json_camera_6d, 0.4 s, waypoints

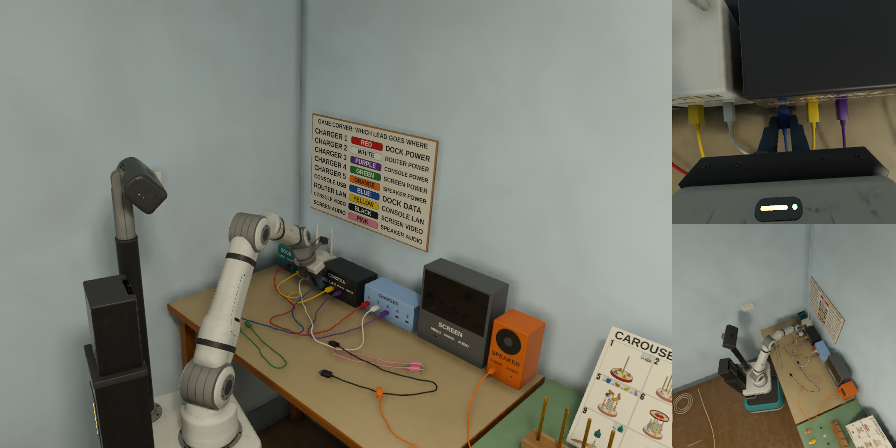R -63 214 2029, 28 74 61, 70 27 -66, 16. Base. Camera 970, 3 -93 -36
{"arm": {"position": [-0.063, 0.214, 2.029], "rotation": [0.656, -0.610, 0.444, 0.701, 0.274, -0.659], "gripper": 0.016}, "base": [0.000, 0.000, 0.000]}

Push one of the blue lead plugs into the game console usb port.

{"arm": {"position": [-0.055, 0.211, 2.037], "rotation": [0.654, -0.616, 0.439, 0.700, 0.274, -0.659], "gripper": 0.008}, "base": [0.000, 0.000, 0.000]}
